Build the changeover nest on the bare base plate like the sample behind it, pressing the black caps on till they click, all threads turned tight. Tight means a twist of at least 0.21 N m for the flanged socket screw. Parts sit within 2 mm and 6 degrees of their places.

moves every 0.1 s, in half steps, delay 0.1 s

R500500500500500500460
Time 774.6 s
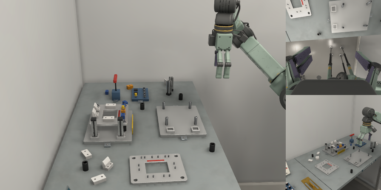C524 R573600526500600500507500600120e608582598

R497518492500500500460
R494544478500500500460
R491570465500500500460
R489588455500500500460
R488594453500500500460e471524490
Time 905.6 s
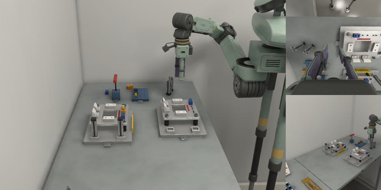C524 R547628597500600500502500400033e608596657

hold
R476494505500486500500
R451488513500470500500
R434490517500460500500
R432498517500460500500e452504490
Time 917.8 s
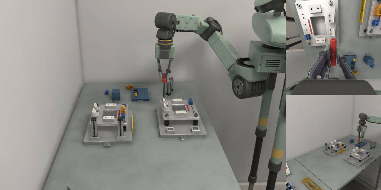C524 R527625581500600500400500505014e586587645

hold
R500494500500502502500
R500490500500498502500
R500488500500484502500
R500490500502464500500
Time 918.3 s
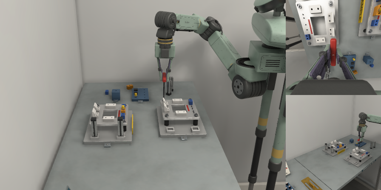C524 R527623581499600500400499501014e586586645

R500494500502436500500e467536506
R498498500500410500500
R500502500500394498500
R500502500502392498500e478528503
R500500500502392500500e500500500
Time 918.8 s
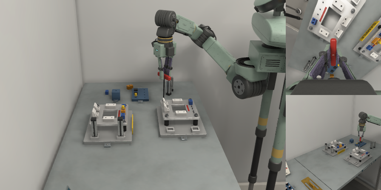C524 R527623581500600500427500431014e578597647

R500498500500390500500e502498500
R500500500500390500500e498504502
R500500500500392500500e502500502
R500500500500390500500e506492499
R500500500500390500500e498504500
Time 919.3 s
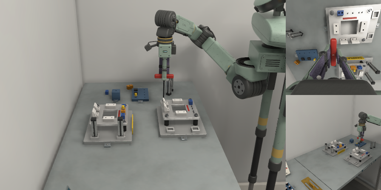C524 R527623581500600500516500401014e578596647

R500500500500392500500e498504500
R500500500500390500500e502498500
R500498500500390500500e502496500
R500498500500392500500e500498500
R500500500502390500500e504494499
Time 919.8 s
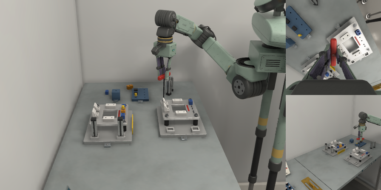C524 R527623581500600500590500457014e578596647

R500500500502392500500e498502500
R500500500500390500500e496506501
R500500500500390500500e502500500
R500500500500390500500e506492499
R500500500500390500500e498502500
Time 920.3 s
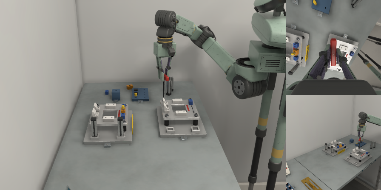C524 R527623581499600500587500550014e578596647

R500500500500392500500e496504501
R500500500502392500500e500498498
R500498500502390500500e502496498
R500500500500392500500e500500500
R500500500500392500500e498502500
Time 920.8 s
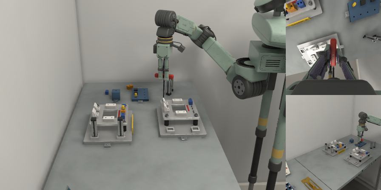C524 R527623581500600500509500600014e578596647

R500500500500394500500e494508501
R500504500502418500500
R500508500500446500500
R500512500500472500500
R500514500500498500500
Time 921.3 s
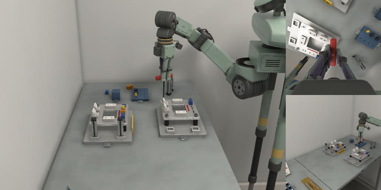C524 R527624581499600500449500586014e575600647

R500510500500544500500e518478502
R500510500500588498500e536454499
R500510500500614498500e538454497
R500510500500622500500e535456493
R500510500500622500500e533460494
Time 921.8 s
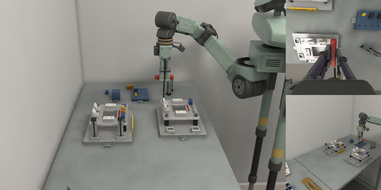C524 R527624581499600500517500599014e582591646

R500510500498620500500e518480498
R500510500498618500500e504500501
R498510500498618498500e496508503
R498510500498620500500e496508503
R500510498498620500500e502502502
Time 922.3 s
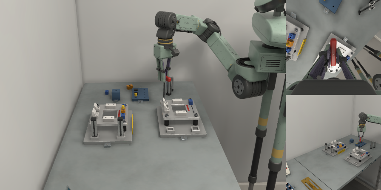C524 R527624581500600501594500535014e584589646

R500510500498620500500e504500501
R498510500498620500500e503504504
R498510500498622500500e499506504
R498510498500620500500e502500502
R498510498500620502500e506498501
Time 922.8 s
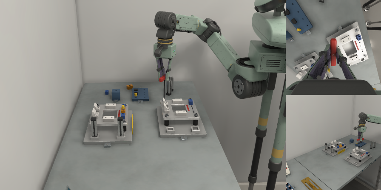C524 R527624581500600501577500437014e584588645

R498510500500620502500e504502503
R498510500498620502500e503506506
R498510500498622502500e497512506
R498510500500620502500e499508504
R498510500500620502500e503504504
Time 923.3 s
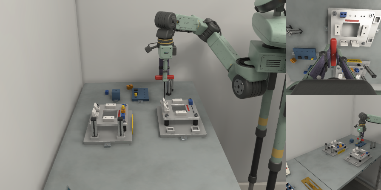C524 R528624581500600500485500401014e584588646

R496510501500622502500e503504504
R496510501500622502500e501504504
R496510501500622502500e502500502
R498510502500620502500e506496501
R498510502500620502500e512490498
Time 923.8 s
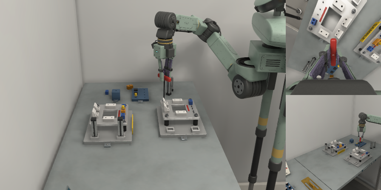C524 R527624580500600500407500464014e585588646

R498510502502612500500e514484496
R498510500502576500500e507488495
hold
hold
hold
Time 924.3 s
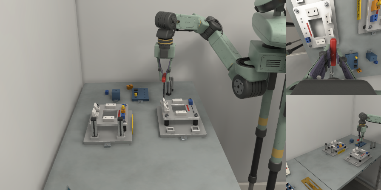C524 R527624580500600500401500516014e586586645

R498504502
R498498502500500500500
R500494502500486500500
R500492500500466500500
R500496500502434500500
R500500500502408500500
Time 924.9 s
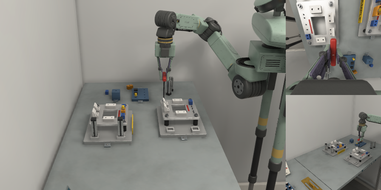C524 R527623581500600500400500491014e584589646

R500500500500396500500e457558510
R500500500500394500500e473538506
R500500500500392500500e492510501
R500500500502392500500e496502499
R500500500502390500500e498502500
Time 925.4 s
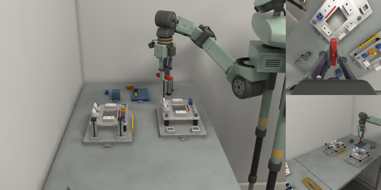C524 R527623581500600500448500414014e578596647

R500500500500390500500e502498500
R500500500500390500500e504496499
R500500500500390500500e500500500
R500500500500390500500e498502500
R500500500500390500500e498502500
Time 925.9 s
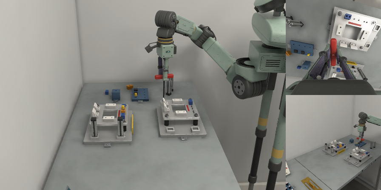C524 R527623581500600500542500409014e578596647

R500500500500392500500e500500500
R500500500502392500500e504494499
R500500500502392500500e498502500
R500500500500392500500e496506501
R500500500500392498500e502498500
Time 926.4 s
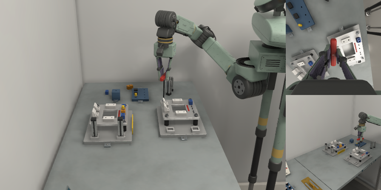C524 R527623581499600500598501482014e578597647

R500500500500390500500e506492499
R500500500500392500500e498504500
R500500500500390500500e498504500
R500500500502392500500e500498500
R500498500502392500500e502496500
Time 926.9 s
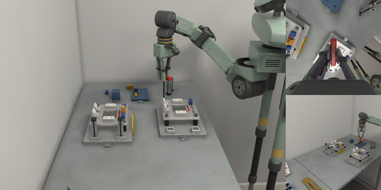C524 R527623581500600500571500571014e578596647

R500500500500390500500e500500500
R500500500500390500500e500502500
R500500500500390500500e498502500
R500500500502394500500e500500500
R500504500500416500500
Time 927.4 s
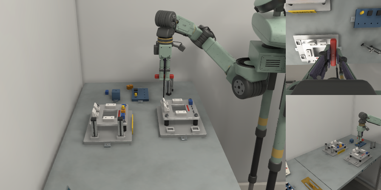C524 R527623581500600500482500598014e578597647

R500506500500444500500e490518503
R500510500500472500500
R500512500500498500500
R500510500500544500500
R500510500500588500500
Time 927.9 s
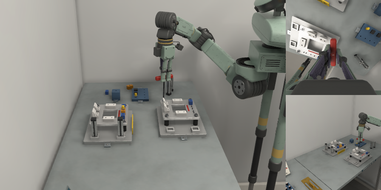C524 R527624581499600500469500595014e578598647

R500510500500612498500
R500510500500620498500
R500510500500620498500e526468495
R500510500500620500500e514486498
R500510500498620500500e500504502
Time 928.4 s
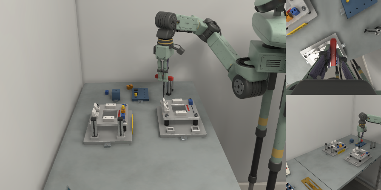C524 R527624581499600501563500578014e585588646

R498510500498618500500e499508504
R498510500498618500500e495510505
R500510500498618500500e497510504
R500510500498618500500e500504502
R500510500498620500500e502500500
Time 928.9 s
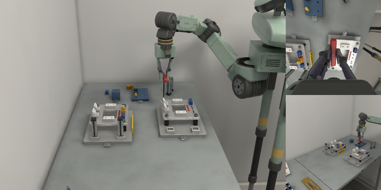C524 R527624581499600501599501487014e584589646

R500510500498618500500e500504502
R500510500498620500500e499508504
R498510498498620500500e500504502
R498510498498620500500e502500502
R500510498498620500500e501506504
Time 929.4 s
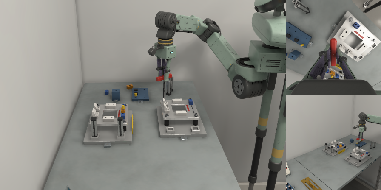C524 R527624581500600501541501409014e584588645

R500510500498620500500e501508506
R500510500498616500500e503504504
R500510500498620500500e502500502
R500510498498618500500e501506504
R500510498498618500500e499508504
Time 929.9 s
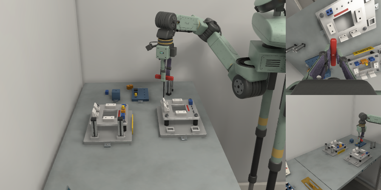C524 R527624581499600501443500418014e585588646

R500510498498618498500e500504502
R500510500498618498500e502502502
R500510500496618499500e508494501
R500510500498612500500e520478495
R500510498498574498500
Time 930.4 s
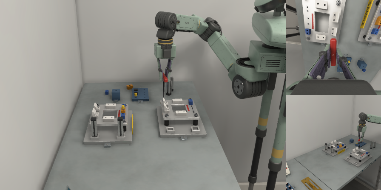C524 R527624581499600500400499504014e587585645

R500510498500532498500
hold
hold
R502504500
R502498500
R500494500
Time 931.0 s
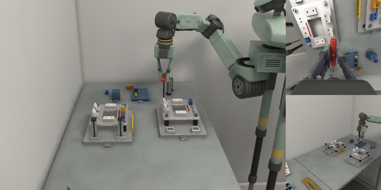C524 R527624581500600501402500517014e588584644

R500492500
hold
hold
hold
R500500500500454500500
R500500500500410500500
